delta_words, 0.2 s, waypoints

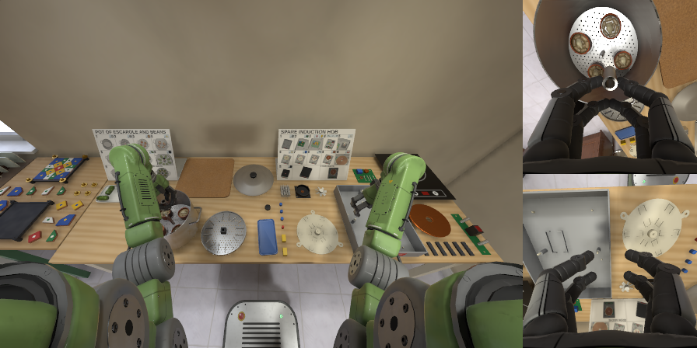R 412 623 343, 0 100 0, -100 0 0, 43, tips 18 -30 146, 18 30 146, -18 30 146, -18 -30 146. L -381 610 367, 2 100 0, 44 0 90, 15, tips 18 15 146, 18 -16 146, -18 -5 143, -18 5 143. Base. Head 0 49. Camera 826, 0 76 65, 100 0 0

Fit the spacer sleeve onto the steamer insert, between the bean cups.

R right 0 open 1t500499501i500500501m500500501r500500501 L left 26 down 17 near 5 ccw 1 close 14t500482492i500527487m500517491r500483490 B500499500 E499500
